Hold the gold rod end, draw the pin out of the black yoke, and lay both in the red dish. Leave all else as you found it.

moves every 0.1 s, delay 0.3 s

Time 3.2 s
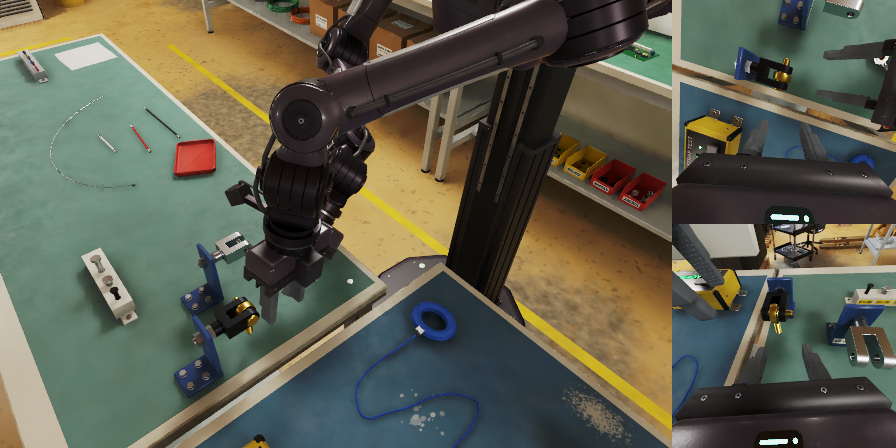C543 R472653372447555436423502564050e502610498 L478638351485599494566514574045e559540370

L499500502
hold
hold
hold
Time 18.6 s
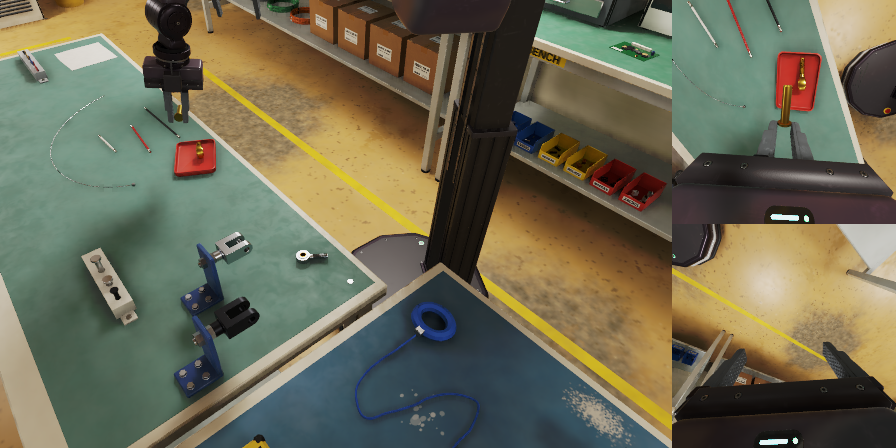C543 R424635620505595529401500516110e488545619 L413636474487599496598514517019e480541437

hold
hold
L502509499
L501521500
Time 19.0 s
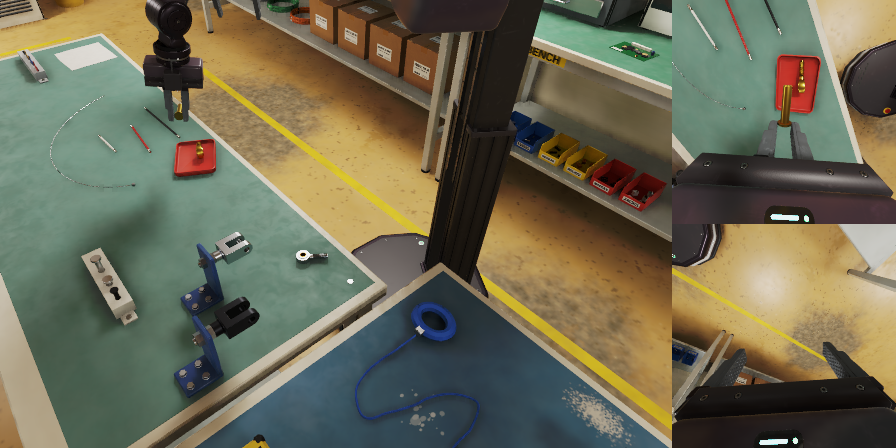C543 R424635621505596529401500516110e488545619 L413636475487599496598514517019e480541438

L501535501
L500544500
L501545499
L501539499500499501500
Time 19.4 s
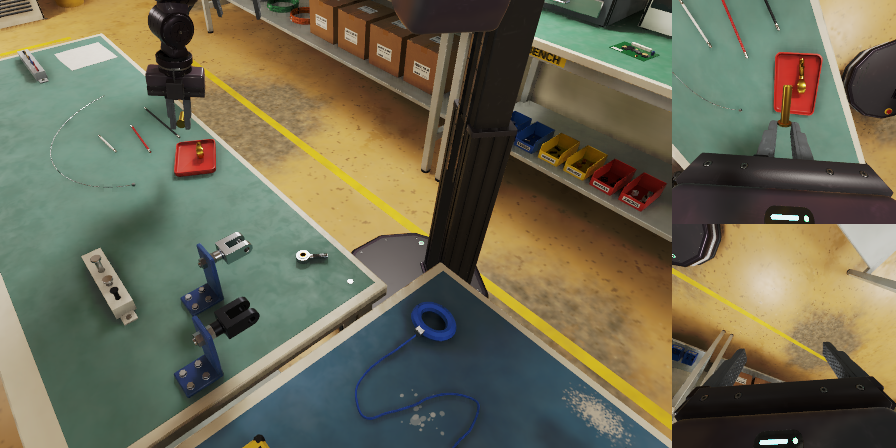C543 R424635621505596529401500516110e488545619 L413643475487599496598513517019e480544439

L502529499
L502519499500500501500
L502514499
L502511499
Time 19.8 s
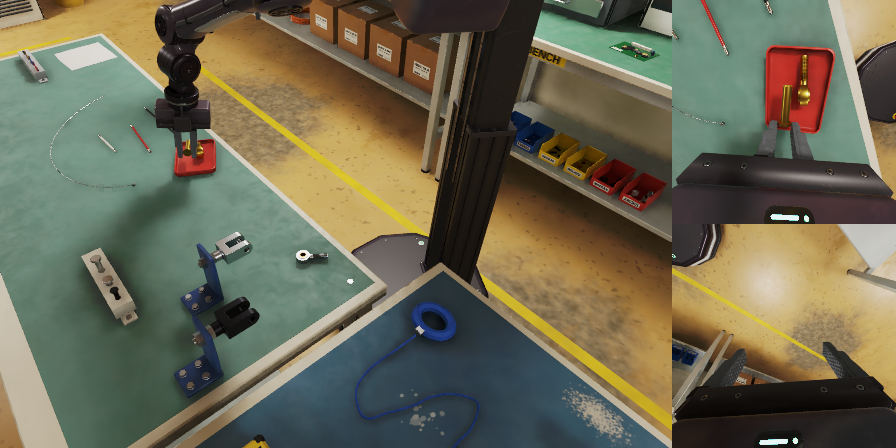C543 R424635621505596529401500516110e488545619 L412660475487599496598513517019e479556444

L502506499
L501501499
hold
hold
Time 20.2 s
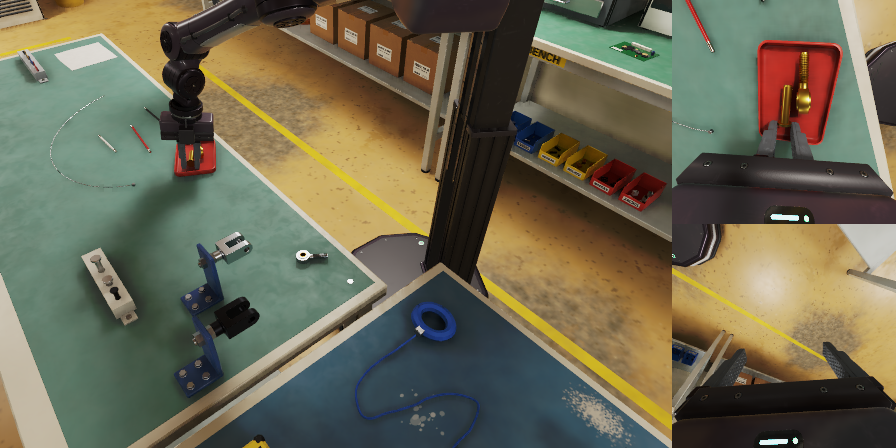C543 R424635621505596529401500516110e488545619 L413668475487599496597514517019e479561447

L503499499500500500515
L502499499500500500508
hold
hold
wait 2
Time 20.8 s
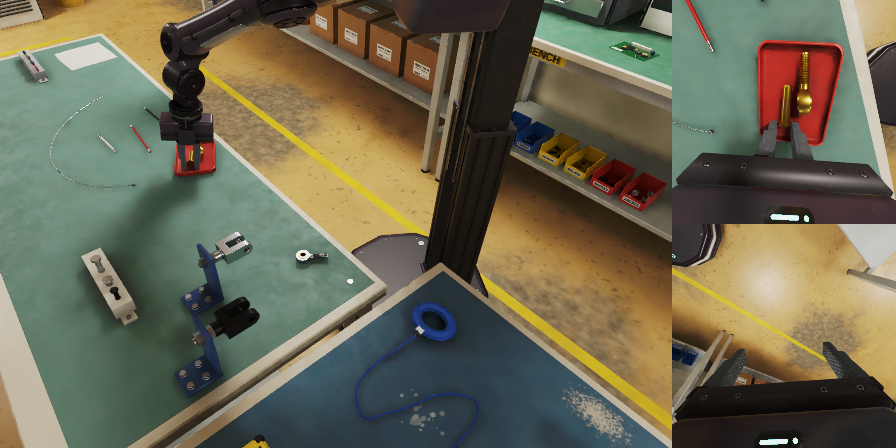C543 R424635621505596529401500516110e488545619 L413668475486599495597514517019e479562447

hold
hold
L502495499
L502488499
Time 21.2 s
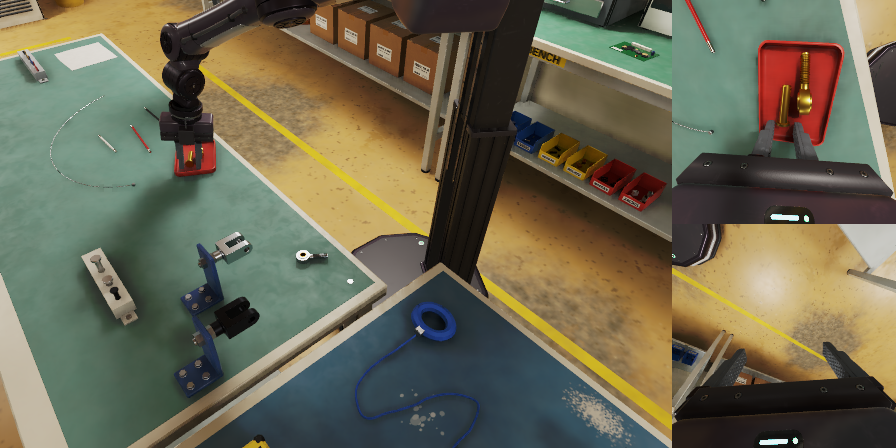C543 R424635621505596529401500516110e488545619 L412669475486599495597514517027e479562447

L503479498500500500540e498486497
L505470498500500500540e499479492
L509463498500500500540e500475487
L515461497500500500540
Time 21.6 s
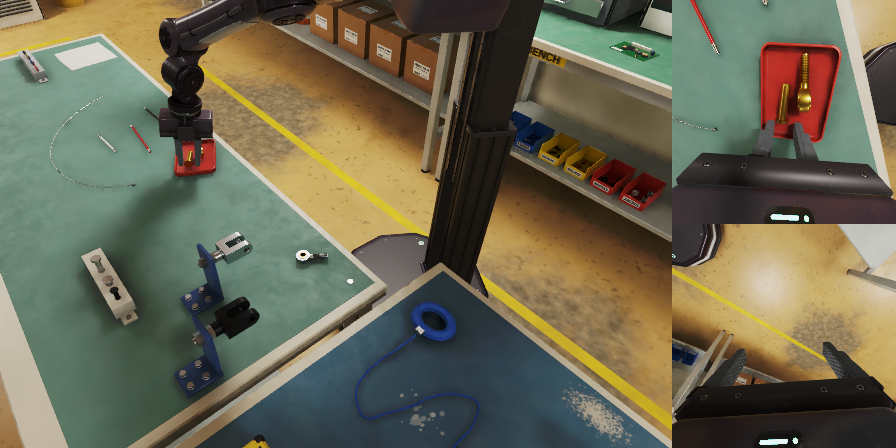C543 R424635621505596529401500516110e488545619 L412665475486599495597514517027e479560446

L519463496500500499540
L518466496500500499540
L515473497500500500540
L511482498500500500540
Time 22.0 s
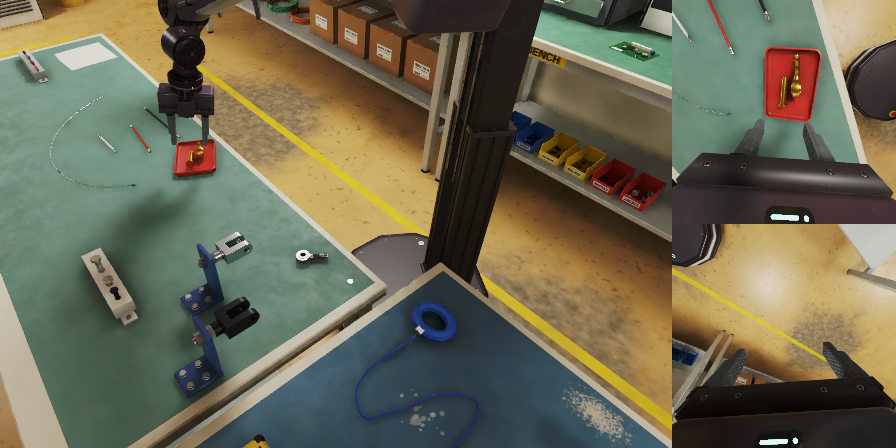C543 R424635621505596529401500516110e488545619 L416651475486599495597515517055e480549438

L507490498500500500538
hold
L502499499
hold
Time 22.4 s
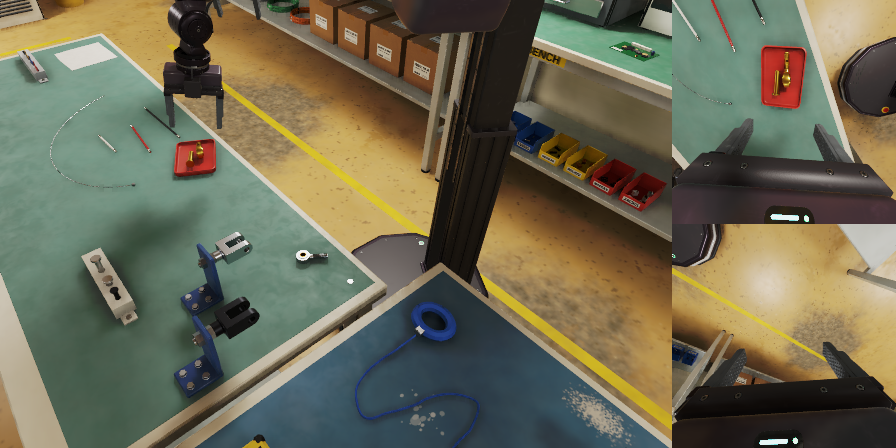C543 R424635621505596529401500516110e488545619 L422640474486599495597515517087e482541430

hold
hold
hold
hold
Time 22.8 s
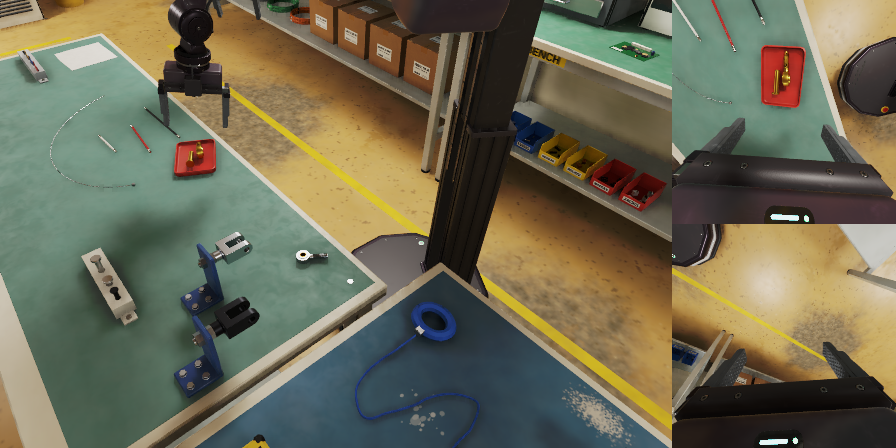C543 R424635621505596529401500516110e488545619 L422639474486599495597515517110e482541430

hold
hold
hold
hold
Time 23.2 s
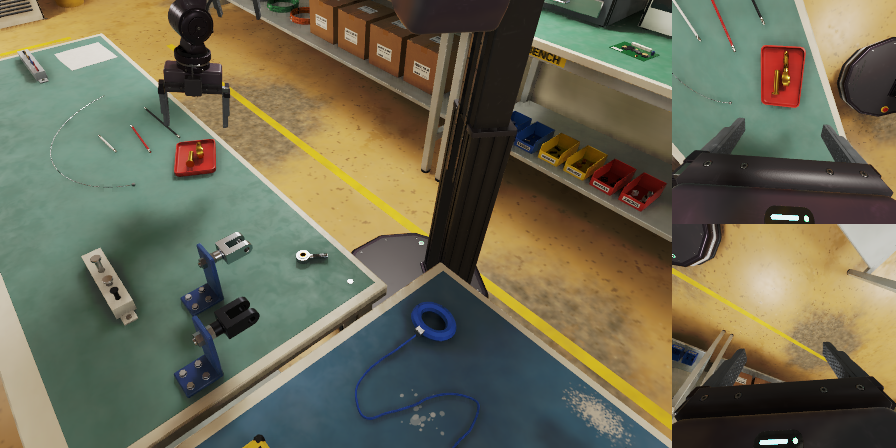C543 R424635621505596529401500516110e488545619 L423639474486599495597515517110e482541430

hold
hold
hold
hold
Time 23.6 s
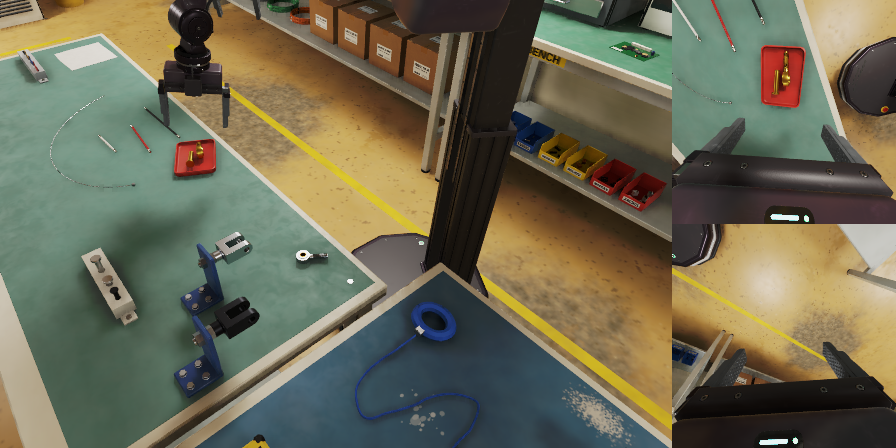C543 R424635621505596529401500516110e488545619 L423639474486599495597514517110e482541430

done
